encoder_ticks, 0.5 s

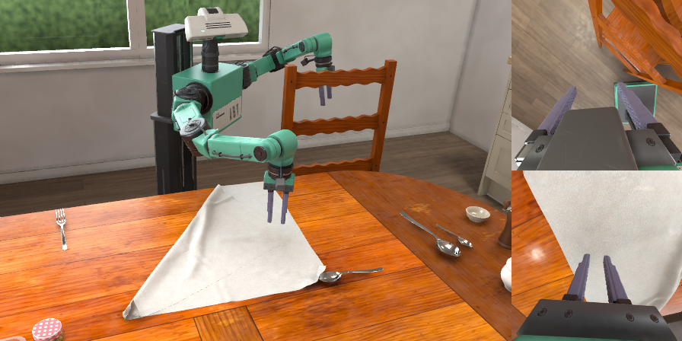R joints 79 55 -54 44 -115 104 56, 512 -438 803, 0 -1 -100, -95 -31 0, 26. L joints 105 83 -75 124 100 -108 42, 404 329 916, 17 5 -99, 0 -100 -5, 80. Torso joints 569. Camera 937 -1568 1552, -36 82 -45, 91 42 4
2949,2671,1437,2545,738,3227,2684,26,3240,2987,1195,3456,3186,819,2529,80,569

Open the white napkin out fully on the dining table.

2957,2598,1429,2473,719,3193,2689,26,3240,2988,1196,3457,3186,819,2529,80,569
